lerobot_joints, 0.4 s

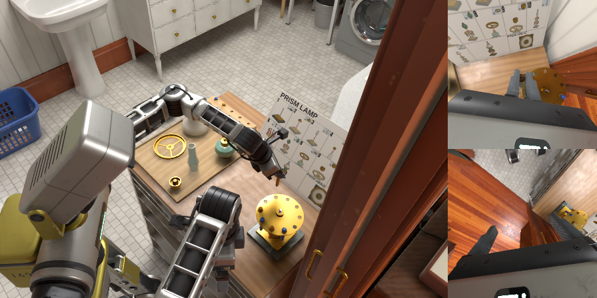R joints 133 30 -102 95 -52 97 -117, 389 -109 399, 0 0 -100, 0 100 0, 110. L joints 94 45 -89 94 -115 78 63, 586 242 236, 52 12 -85, 21 -98 0, 12. Torso joints 445. Base. Camera 378 -453 1151, 3 66 -75, 100 -5 0
{"right_j1.pos": 133.3, "right_j2.pos": 30.4, "right_j3.pos": -102.2, "right_j4.pos": 95.4, "right_j5.pos": -52.4, "right_j6.pos": 97.5, "right_j7.pos": -116.6, "right_grip.pos": 100, "left_j1.pos": 94.0, "left_j2.pos": 45.3, "left_j3.pos": -89.2, "left_j4.pos": 93.6, "left_j5.pos": -115.1, "left_j6.pos": 78.3, "left_j7.pos": 62.7, "left_grip.pos": 11, "t1.pos": 444.8, "forward.pos": 0.0, "left.pos": 0.0, "turn_left.pos": 0.0}

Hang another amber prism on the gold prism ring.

{"right_j1.pos": 133.3, "right_j2.pos": 30.4, "right_j3.pos": -102.2, "right_j4.pos": 95.4, "right_j5.pos": -52.3, "right_j6.pos": 97.4, "right_j7.pos": -116.5, "right_grip.pos": 100, "left_j1.pos": 93.6, "left_j2.pos": 26.2, "left_j3.pos": -88.6, "left_j4.pos": 81.4, "left_j5.pos": -116.8, "left_j6.pos": 80.2, "left_j7.pos": 67.0, "left_grip.pos": 2, "t1.pos": 444.8, "forward.pos": 0.1, "left.pos": 0.0, "turn_left.pos": 0.0}
